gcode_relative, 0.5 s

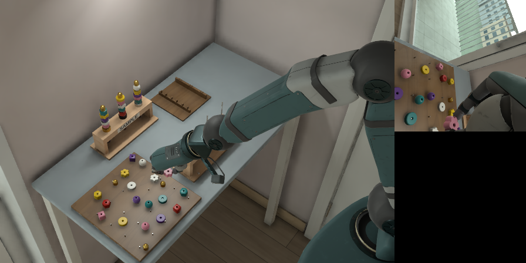R 507 245 135, 30 -21 -93, 57 82 0, 9, tips 15 29 125, 15 63 126, 7 43 71. Base. Camera -91 673 1090, 51 -44 -74, -64 -76 2

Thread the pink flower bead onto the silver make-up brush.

G91 G1 X30.6 Y-100.7 Z48.0 A-0.1 B0.0 C-11.9 S0.0
